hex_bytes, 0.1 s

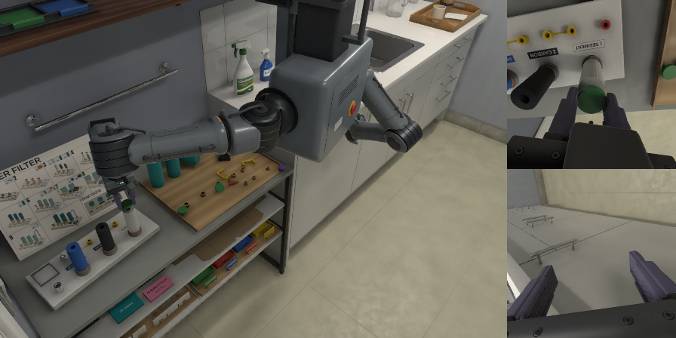R 485 1052 1494, 42 70 58, -37 71 -60, 94. L -429 937 926, 0 100 0, 86 0 51, 36. Base. Camera 1118, 0 65 76, 100 0 0

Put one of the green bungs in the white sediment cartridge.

8008008008008008000008057F2833800800800FE6800800800
